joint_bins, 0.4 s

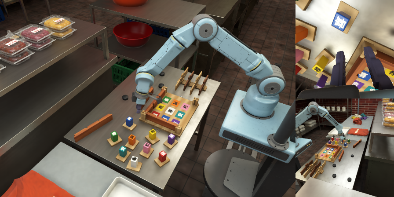R joints -19 51 16 90 -18 35 -8, 577 311 109, 7 19 -98, 56 -82 -12, 30. Torso joints 503. Camera 142 1046 938, 35 -67 -66, -88 -48 3

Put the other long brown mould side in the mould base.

148 167 164 69 102 137 39 107 128
